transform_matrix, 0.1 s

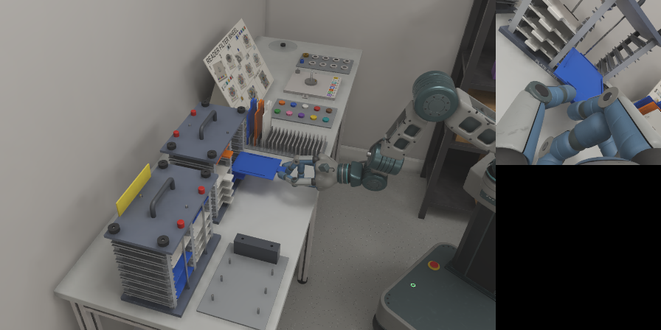R 540 -473 91, 51 -84 -19, -85 -52 -1, 22, tips 0 -18 159, -6 0 144, 0 24 157, 23 0 99. Base. Camera 1333 257 951, -52 -59 -62, -75 66 1
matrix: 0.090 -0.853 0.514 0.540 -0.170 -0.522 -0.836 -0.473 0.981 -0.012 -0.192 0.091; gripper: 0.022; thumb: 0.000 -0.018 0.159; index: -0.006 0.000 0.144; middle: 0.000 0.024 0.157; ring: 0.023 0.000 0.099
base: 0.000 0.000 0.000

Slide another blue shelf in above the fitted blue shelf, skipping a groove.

matrix: 0.090 -0.853 0.514 0.546 -0.171 -0.522 -0.836 -0.483 0.981 -0.013 -0.193 0.092; gripper: 0.008; thumb: 0.000 -0.003 0.153; index: 0.005 0.000 0.152; middle: 0.000 0.003 0.147; ring: 0.023 0.000 0.098
